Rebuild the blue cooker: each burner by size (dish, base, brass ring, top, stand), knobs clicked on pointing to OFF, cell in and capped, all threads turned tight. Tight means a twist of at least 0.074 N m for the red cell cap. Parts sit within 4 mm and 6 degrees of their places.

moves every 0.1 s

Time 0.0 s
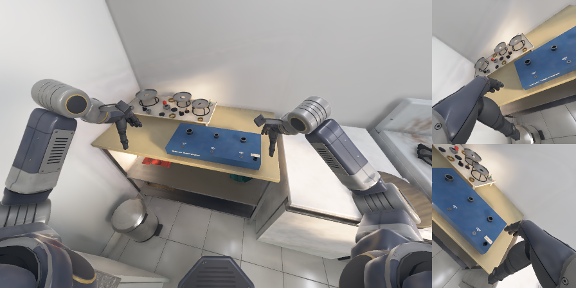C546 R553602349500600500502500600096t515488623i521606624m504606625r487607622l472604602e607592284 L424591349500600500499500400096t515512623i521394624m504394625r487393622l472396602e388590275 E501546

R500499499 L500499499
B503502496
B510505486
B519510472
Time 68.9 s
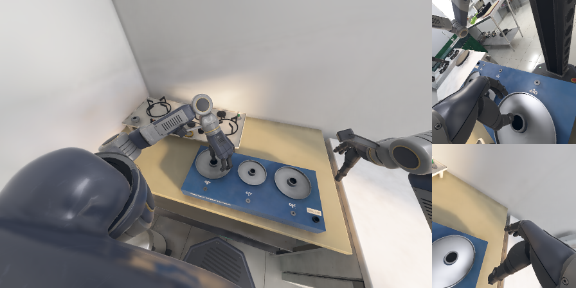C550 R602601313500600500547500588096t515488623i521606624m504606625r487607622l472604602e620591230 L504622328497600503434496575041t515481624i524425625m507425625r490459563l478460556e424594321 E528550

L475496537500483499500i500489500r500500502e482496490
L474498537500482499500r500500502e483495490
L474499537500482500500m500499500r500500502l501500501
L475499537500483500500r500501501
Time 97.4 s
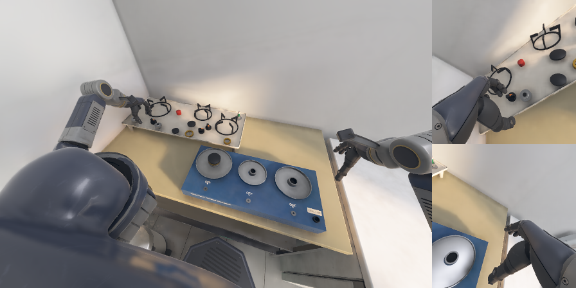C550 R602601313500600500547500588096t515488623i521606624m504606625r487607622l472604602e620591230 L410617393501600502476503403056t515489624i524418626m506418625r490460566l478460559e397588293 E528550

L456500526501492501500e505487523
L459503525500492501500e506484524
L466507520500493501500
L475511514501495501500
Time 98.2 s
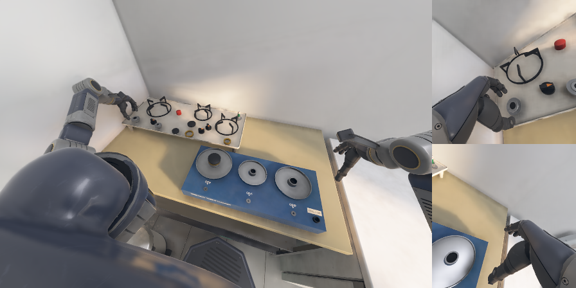C550 R602601313500600500547500588096t515488623i521606624m504606625r487607622l472604602e620591230 L388623406500600503489503401056t515489624i524418626m506418625r490460566l478460559e401582305 E528550

hold
hold
hold
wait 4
L502503498
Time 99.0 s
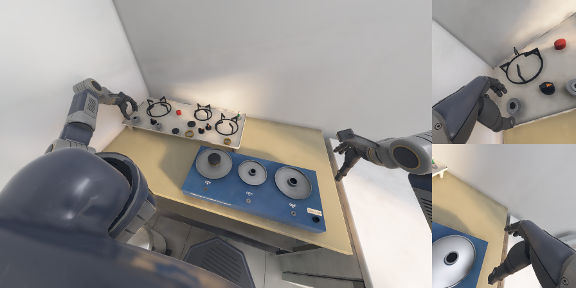C550 R602601313500600500547500588096t515488623i521606624m504606625r487607622l472604602e620591230 L388623407500600503489503401056t515489624i524418626m506418625r490460566l478460559e401583305 E528550

L503509499
L502515499
L502517499t500496500i500504500m500504500
L501513499t500495500i500505500m500505500
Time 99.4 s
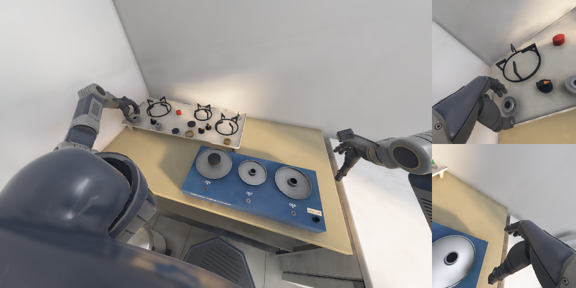C550 R602601313500600500547500588096t515488623i521606624m504606625r487607622l472604602e620591230 L389629407500600503489503401054t515488624i524419626m506419625r490460566l478460559e403586305 E528550

L501507499i500505500m500505500
L500503498t500496500i500505500m500505500
Lt500496500i500506500m500505500
Lt500496500i500506500m500505500
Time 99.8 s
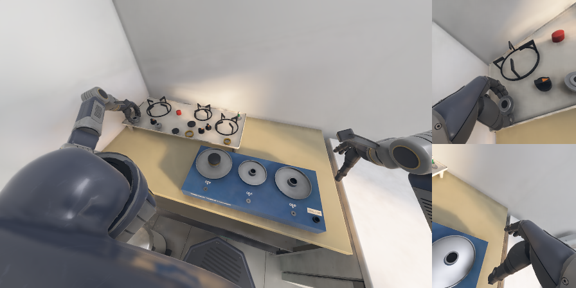C550 R602601313500600500547500588096t515488623i521606624m504606625r487607622l472604602e620591230 L389632407500600503489503401043t515483625i524425626m506425625r490460566l478460559e403587305 E528550

Lt500501500i500506500m500501500
Lt500496499i499502499m500502499
Lt500488498i499504499m500504499r500500498l501500499
R501500498 L501498499t501481497i499506499m500507498r500500497l501500497
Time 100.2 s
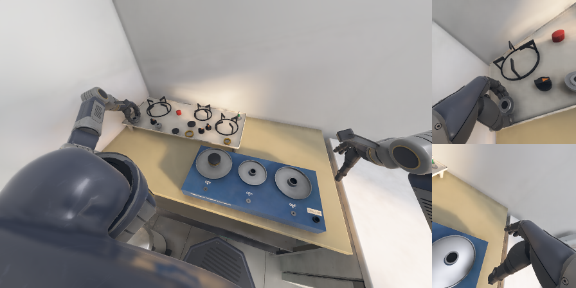C550 R602601313500600500547500588096t515488623i521606624m504606625r487607622l472604602e620591230 L389632407500600503489503401041t515483624i524428625m506427625r490460566l478460559e403587305 E528550

R503499492500499500500 L501491499i499508499m500508498
R505498484500497500500 L502482498i499509498r500500497
R509497473500495500500 L507469495500501500500t502482496i499511497m500510497r500500497l501500498
R512497463500493500500 L515461491500503500500l501499498e491487494
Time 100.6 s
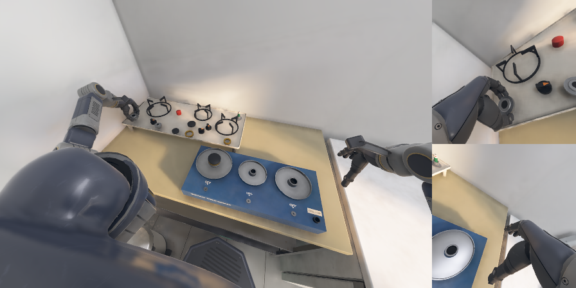C550 R604600308500600500545500589096t515488623i521606624m504606625r487607622l472604602e620593224 L390627406500600503489503401039t515481624i524428626m506427625r490460562l479460556e402585304 E528550

R514497456500491500500 L529467484500506500500t502481496i499510498r500500497l500499498e490493488
R516496453500491500500 L540478478500508500500t502480496l500500498e492503484
R516496453500491500500 L546490476500510500500r500499497l500500498e495510484
R515496453500491500500 L548497476500510499500e497511486
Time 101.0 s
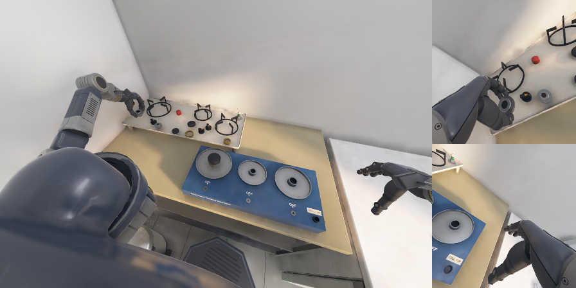C550 R611599288501600500531500595096t515488623i521606624m504606625r487607622l472604602e617598205 L406614399500600503477503403039t515481624i524428625m506427625r490460559l479460553e398585297 E528550

R515496455500491501500 L549500476499510499500r500499498l500499498
R514497457499491500500 L549500475499511500500
R512498463499492500500 L549500475500511500500r499499499
R510498471500494500500 L549499475500510499500e501508494
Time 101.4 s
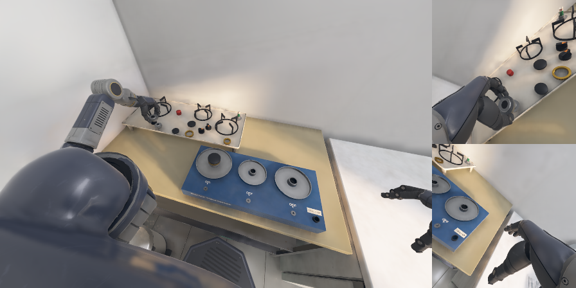C550 R616597269500600500518500598096t515488623i521606624m504606625r487607622l472604602e610602191 L428615388500600503462503407039t515481624i524428625m506427625r490459557l478459552e398591292 E528550

R507498480500496500500 L548499475499510499500e501505496
R504499487 L548499476500511499500r500499499l500499499e503506499
R502499493499499500500 L548500476500511500500e504506502
L548500476499510500500e505505506
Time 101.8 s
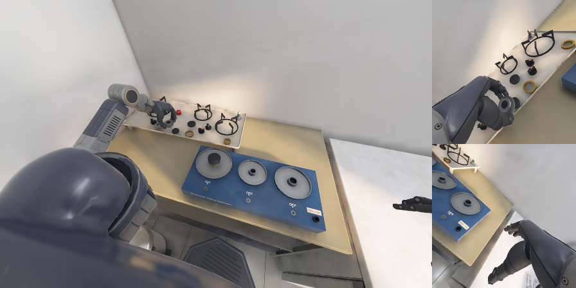C550 R619597263500600500514500599096t515488623i521606624m504606625r487607622l472604602e608603188 L449615377501600503448503415039t515481624i524428625m506427625r490458556l478458551e399593292 E528550

L548499476499510499500e506505508
L548499476500510499500e506504509
R499500499 L548499475500510500500e507503512
L548499475500510500500e509502515
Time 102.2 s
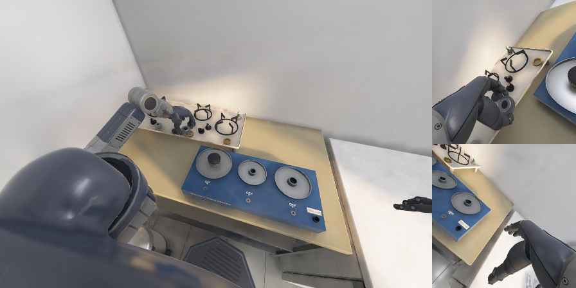C550 R619597263500600500514500599096t515488623i521606624m504606625r487607622l472604602e608603188 L470614367502600502436503423039t515481624i524428625m506427625r490458556l478458551e402595296 E528550

L548500475500511500500e511501518
L548500476500511500500e513500522
L547499476500510499500e515499524
L547499475500510499500e518499525
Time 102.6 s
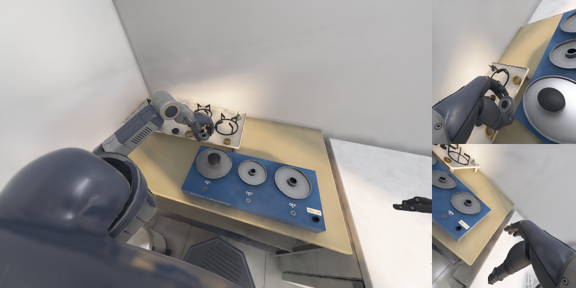C550 R618597263500600500514500599096t515488623i521606624m504606625r487607622l472604602e608603188 L492615356502600502424503435039t515481624i524428625m506427625r490458556l478458551e407595305 E528550

L547499475500510500500e522498528
L548499476500510500500e526497530
L548499476500510499500e529497529
L547499476500510499500e532496528
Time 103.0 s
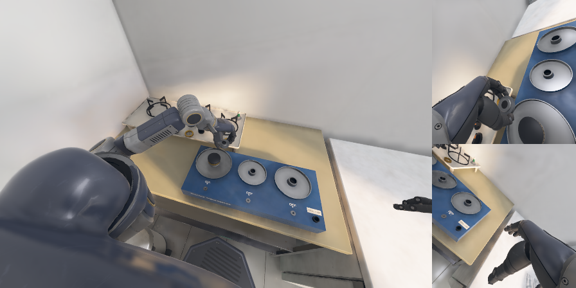C550 R618597263500600500514500599096t515488623i521606624m504606625r487607622l472604602e608603188 L513614346502600501415503447039t515481624i524428625m506427625r490458556l478458551e418593318 E528550

L547499476500510500500e535494528
L547499475500510500500
L548500475500510499500
L548500476500510499500
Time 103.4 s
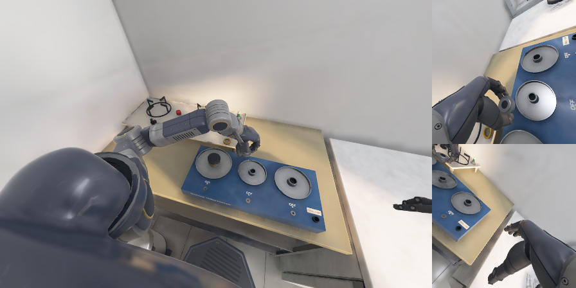C550 R618597263500600500514500599096t515488623i521606624m504606625r487607622l472604602e607603188 L534615335502600501408502461039t515481624i524428625m506427625r490458556l478458551e436591329 E528550

L547499476500511499500e544492517
L547499476500511499500e545490514
L547499476500510499500e547492510
L546499476501510499500e547493506
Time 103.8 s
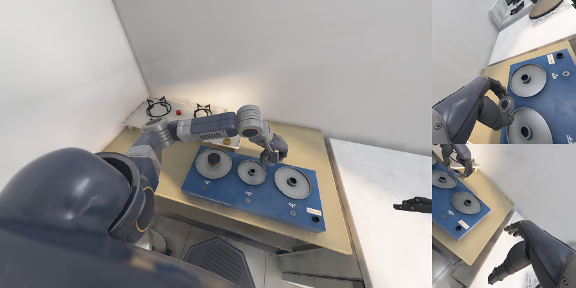C550 R618597263500600500514500599096t515488623i521606624m504606625r487607622l472604602e607603188 L556615324502600500403502476039t515481624i524428625m506427625r490458556l478458551e456588335 E528550

L545501476500510499500e547494501
L543504477500509500500e543495498
L535509481500507499500e534499495
L525514487500506499500
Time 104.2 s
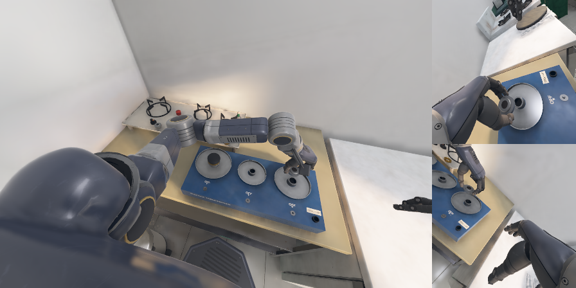C550 R618597263500600500514500599096t515488623i521606624m504606625r487607622l472604602e607603188 L575617315502600500401502490039t515481624i524428625m506427625r490458556l478458551e474586335 E528550

L512514493
R498499500 L503511497
L499506500
hold
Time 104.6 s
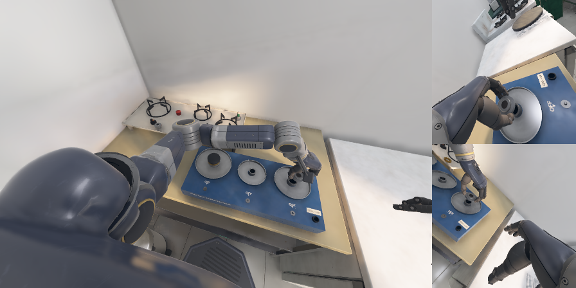C550 R618597263500600500514500599096t515488623i521606624m504606625r487607622l472604602e607603188 L579622313503600500400503493039t515481624i524428625m506427625r490458556l478458551e477588333 E528550

hold
hold
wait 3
Lt503480496r500499500
R497499499 L497500500
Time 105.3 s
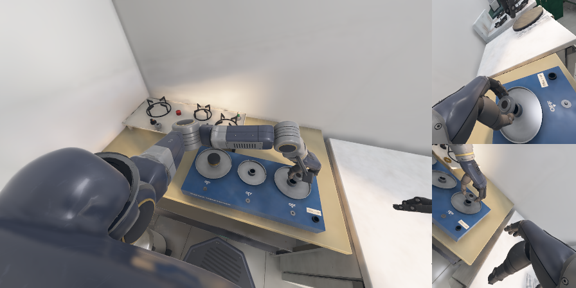C550 R618597263500600500514500599096t515488623i521606624m504606625r487607622l472604602e607603188 L579622313503600500400503493039t516481624i524428625m506427625r490458556l478458551e477588333 E528550

L496500500
hold
hold
hold
L499503500
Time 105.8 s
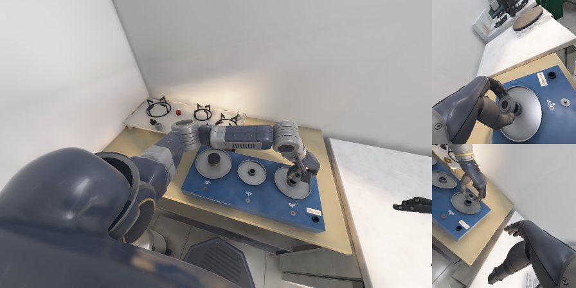C550 R618597263500600500514500599096t515488623i521606624m504606625r487607622l472604602e607603188 L578622313503600500400503493039t516481624i524428625m506428625r490457556l478458551e476588333 E528550

L498507500
L498510499
L498510499
L498510499
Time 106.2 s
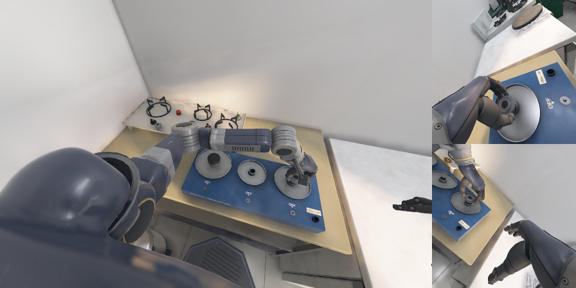C550 R618597263500600500514500599096t515488623i521606624m504606625r487607622l472604602e607603188 L578627313503600500400503493039t516481624i524428625m506428625r490457556l478458551e476591332 E528550

L499509500
L499508500
L499506499
hold
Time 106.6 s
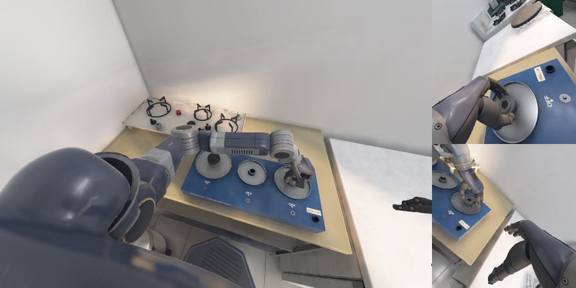C550 R618597263500600500514500599096t515488623i521606624m504606625r487607622l472604602e607603188 L578630313503600500400503493039t517481624i524428625m506428625r490457556l478458551e475593332 E528550

L498500500t500480496
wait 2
Lt500485497i499508498m500507498
Lt500495500i500503500m500502500
L499499500t500501500i500499500m500499500
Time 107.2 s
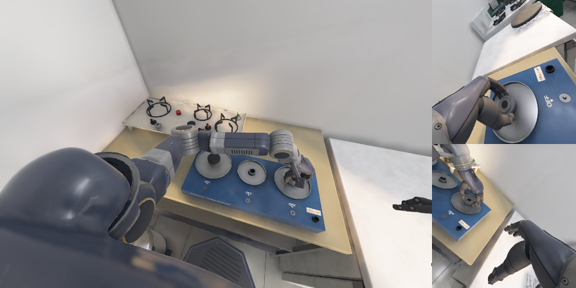C550 R618597263500600500514500599096t515488623i521606624m504606625r487607622l472604602e607603188 L578630313503600500400503493039t516482624i525428625m507427625r490457556l478458551e475593332 E528550

L499498500t500502500i500498500m500498500
Lt500503500i500497500m500497500
L498496499t500504500i500496500m500496500
L498490499t499504500i499494500m500495500r500502503l500502504e501492504
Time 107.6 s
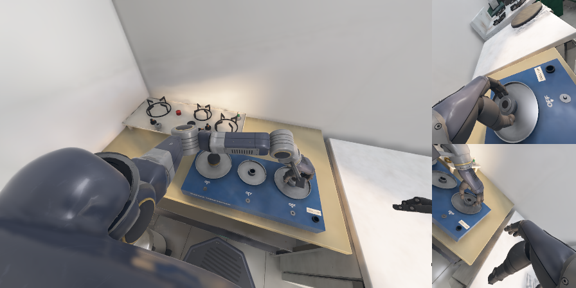C550 R618597263500600500514500599096t515488623i521606624m504606625r487607622l472604602e607603188 L578630313503600500400503493046t516485625i525425626m507424625r490457556l478458551e475592332 E528550

L497483500t499501500r500502506l500501503
L488475506500502500500t499502500i499496500m500496500r500501505l501502506
L477470513500503500500r500501503l500500503
L465477521500505500500t500501500r500500502l500500503
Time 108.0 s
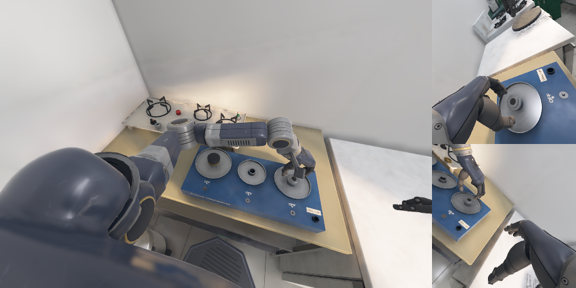C550 R618597263500600500514500599096t515488623i521606624m504606625r487607622l472604602e607603188 L574621315503600500400503494053t515487625i524420626m507419625r490459561l478460555e471588335 E528550

L456488525500506500500i500499500r500500502l500500502e458500503
L452496527500506500500r500500502e453503499
L452499527500506500500r500500502e455505495
R499499499 L453500527500506500500r500500502l500500501e458506492
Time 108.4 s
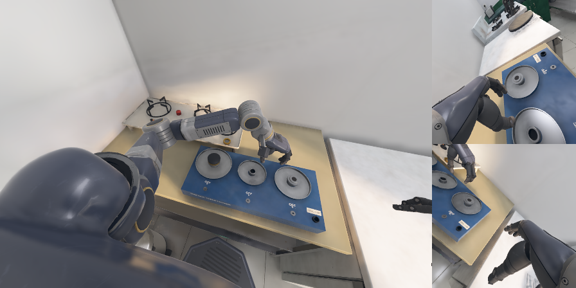C550 R618597263500600500514500599096t515488623i521606624m504606625r487607622l472604602e607603188 L554617328503600500400503504055t515488625i524419626m507419625r490459564l478460558e452589334 E528550

L454500527500507501500r500500502e461505490
L454500527500507501500e465504489
L453500527499506500500l501501501e468502488
L452499527499506500500
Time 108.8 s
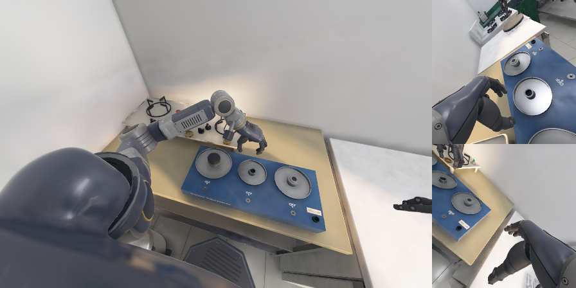C550 R618597263500600500514500599096t515488623i521606624m504606625r487607622l472604602e607603188 L533617340503600499401504514055t515488625i524418626m507419625r490459566l478460559e435591329 E528550

L453499528500506501500
L453500527500507501500
L454500527500507500500e481497491
L454500527500506500500e483494493
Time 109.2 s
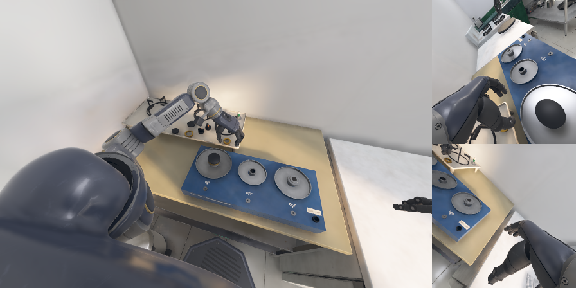C550 R618597263500600500514500599096t515488623i521606624m504606625r487607622l472604602e607603188 L513617353504600499403504523055t515488625i524418626m507419625r490459566l479461559e425591324 E528550

L453499528501506501500e487493495
L453499527501506501500e490492497
L454500527500506501500e492489500
L453500527500507500500e495488503
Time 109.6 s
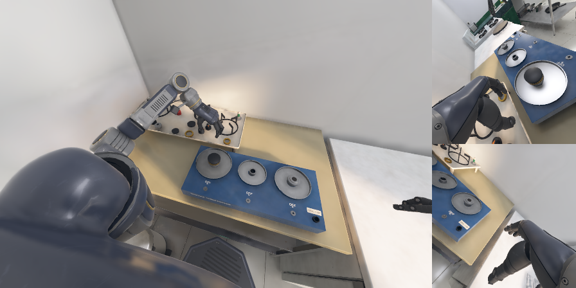C550 R618597263500600500514500599096t515488623i521606624m504606625r487607622l472604602e607603188 L495617364503600499405503531055t515488625i524418626m507419625r490459566l479461559e420588322 E528550

L454500527500507500500e497487504
L455502526500506501500e500486506
L458506525500506501500e503486507
L467514519501505500500
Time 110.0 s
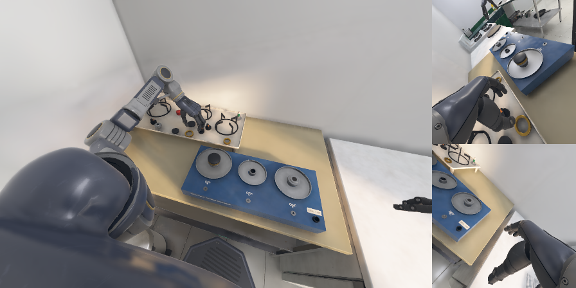C550 R618596263500600500514500599096t515488623i521606624m504606625r487607622l472604602e608603188 L473618377503600498409504541055t515488625i524418626m507419625r490459566l479461559e419582324 E528550

L477519513501503501500
L488517506
L497512501
L500507499500500500500
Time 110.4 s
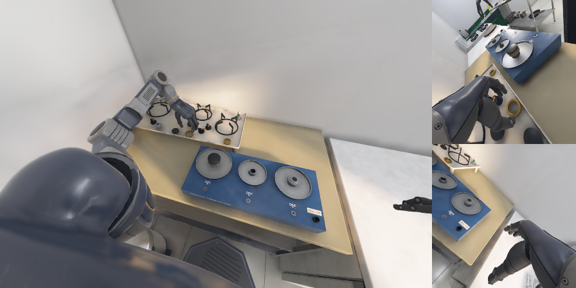C550 R618596263500600500514500599096t515488623i521606624m504606625r487607622l472604602e608603187 L466625381503600499410503544055t515488625i524418626m507419625r490459566l479461559e421583325 E528550

hold
hold
hold
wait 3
L501499498
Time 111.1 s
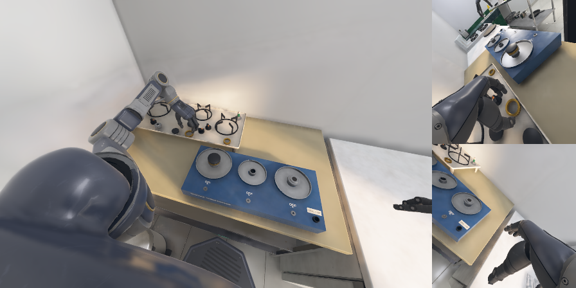C550 R618596263500600500514500599096t515488623i521606624m504606625r487607622l472604602e608603188 L466626381503600498410503544055t515488625i524418626m507419625r490459566l479461559e421583325 E528550

hold
hold
hold
L500504499
L500509499
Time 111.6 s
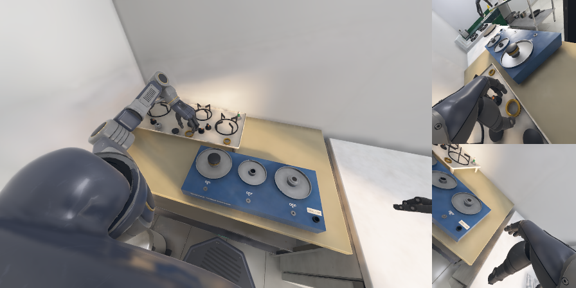C550 R618596263500600500514500599096t515488623i521606624m504606625r487607622l472604602e608603188 L467627381503600498410503543055t515488625i524418626m507419625r490459566l479461559e421584325 E528550

L500514499
L501516499t500496500i500504500m500504500
L501513499t500495500i500505500m500505500
L500507499i500505500m500505500
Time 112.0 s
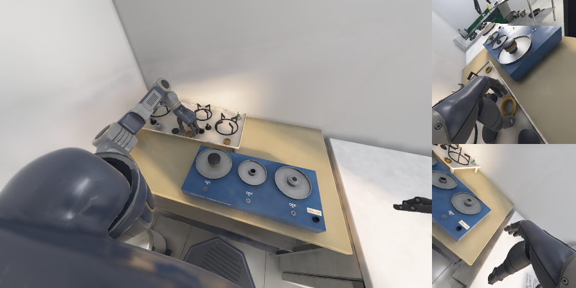C550 R618596263500600500514500599096t515488623i521606624m504606625r487607622l472604602e608603187 L467633381503600498410503543049t515485625i524421626m507421625r490459566l479461559e422586324 E528550

L499503498t500496500i500505500m500505500
L499501498t500496500i500505500m500505500
Lt500496500i500506500m500505500
L500501499t500499500i500506500m499500500
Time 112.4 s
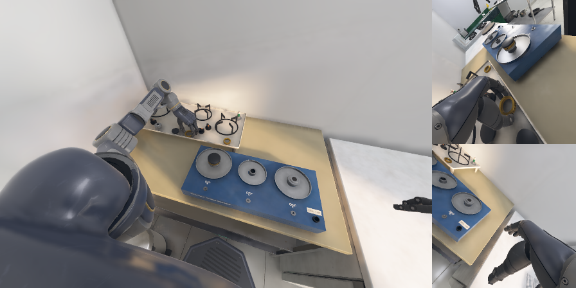C550 R618596263500600500514500599096t515488623i521606624m504606625r487607622l472604602e608603188 L467634381503600499410503544042t515483625i524427626m507427625r490459566l479461559e422587324 E528550

Lt500496499i500502499m500502499
Lt501488498i499504499m500505499r500500498l500500498
L500499499t501481496i499507498m500508498r500500497
L500493499t502480496i499508498m500508498l501500497
L501483498t501483497r500500497e497491502
